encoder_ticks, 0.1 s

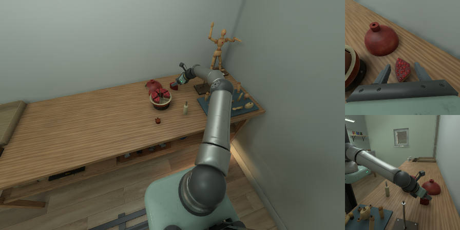R joints 40 77 42 51 5 45 -81, 793 -170 66, 51 51 -70, 70 -71 0, 66. Torso joints 483. Camera 3 126 736, 57 -20 -79, -33 -94 0
2505,2920,2529,2623,2107,2563,1127,66,483

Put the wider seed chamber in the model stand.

2502,2928,2529,2615,2107,2563,1124,66,483
